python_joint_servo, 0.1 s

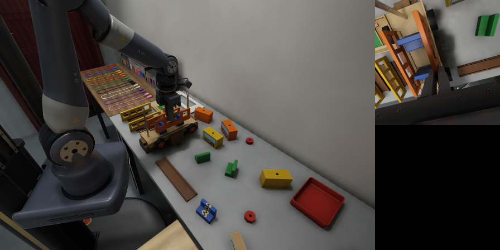R joints -34 22 105 0 53 7, 356 204 149, -1 0 -100, 46 -89 0, 7. Torso joints 457. Base. Camera 337 -426 594, 12 78 -62, 99 -16 -2
arm.servo_j([-0.600, 0.391, 1.830, 0.004, 0.928, 0.120])
arm.gripper.move(0.007)
torso.move(0.457)
base.move(0.000, 0.000, 0.000)

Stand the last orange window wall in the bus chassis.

arm.servo_j([-0.600, 0.440, 1.857, 0.005, 0.849, 0.119])
arm.gripper.move(0.000)
